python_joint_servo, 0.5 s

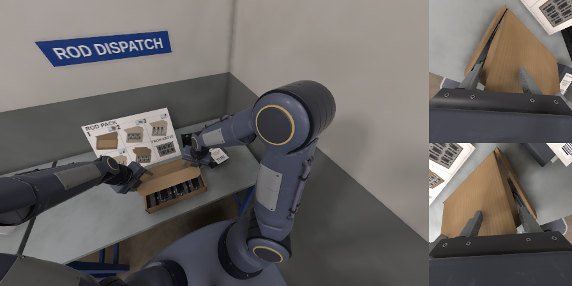R joints -45 25 -32 119 4 26 41, 428 -84 1018, 27 21 -94, -47 -82 -32, 70. L joints -42 23 -40 120 12 28 24, 431 138 1017, 27 -22 -94, 45 -83 32, 71. Torso joints 576. Base. Head -23 48. Camera 44 -31 1588, 61 -26 -75, -39 -92 0
right.servo_j([-0.787, 0.440, -0.565, 2.077, 0.074, 0.458, 0.718])
right.gripper.move(0.070)
left.servo_j([-0.739, 0.397, -0.694, 2.090, 0.213, 0.490, 0.411])
left.gripper.move(0.071)
torso.move(0.576)
base.move(0.000, 0.000, 0.000)
head.move(-0.405, 0.841)

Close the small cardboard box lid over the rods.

right.servo_j([-0.706, 0.464, -0.526, 2.169, 0.095, 0.327, 0.656])
left.servo_j([-0.738, 0.355, -0.718, 2.147, 0.192, 0.461, 0.398])
left.gripper.move(0.070)
